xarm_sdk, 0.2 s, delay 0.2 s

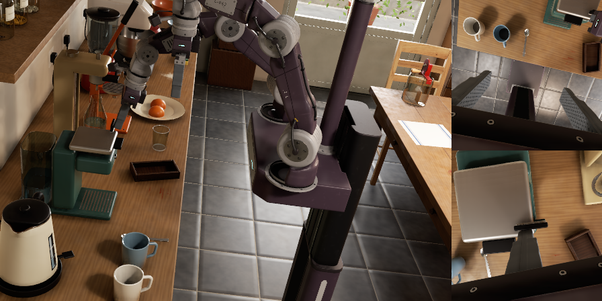R 571 -102 290, 26 3 -97, 10 -99 0, 0. L 401 73 534, 0 0 -100, 0 -100 0, 110. Camera 378 1470 1148, -9 -86 -49, -99 1 16
right.set_servo_cartesian([571.3, -102.5, 289.9, -179.7, -15.0, 5.8])
right.set_gripper_position(0)
left.set_servo_cartesian([400.5, 72.5, 534.2, -180.0, 0.0, 0.0])
left.set_gripper_position(850)

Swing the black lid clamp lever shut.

right.set_servo_cartesian([539.7, -102.5, 333.8, -179.7, -15.0, 5.8])
right.set_gripper_position(301)
left.set_servo_cartesian([401.7, 72.5, 534.0, -180.0, 0.0, 0.0])
